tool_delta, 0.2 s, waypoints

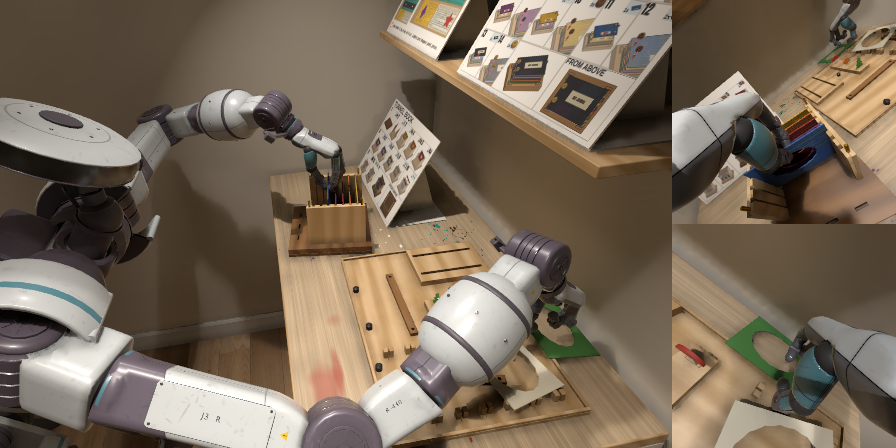R 400 705 652, -11 99 -1, 95 11 30, 19, tips 24 31 134, 25 86 135, 9 54 93. L -51 577 1107, 10 99 -2, -99 11 6, 0, tips 21 -47 152, 30 -66 154, 6 -64 154. Base. Camera 746, -3 54 84, 100 5 0

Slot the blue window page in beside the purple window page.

R501499500500500500499t500499499i500501500m500500500 L500500502500501501500t500501500i500499500m500499500 B500500500
